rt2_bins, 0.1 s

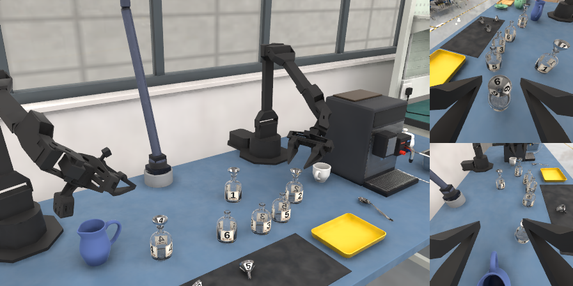R 298 -262 201, -9 80 -59, 100 9 -3, 60. L 378 286 126, 17 -78 -60, -98 -20 -2, 54. Camera 1073 -605 631, -73 58 -37, 62 78 1

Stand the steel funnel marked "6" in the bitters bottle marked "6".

0 128 128 128 128 128 128 23 128 127 123 128 128 127 46
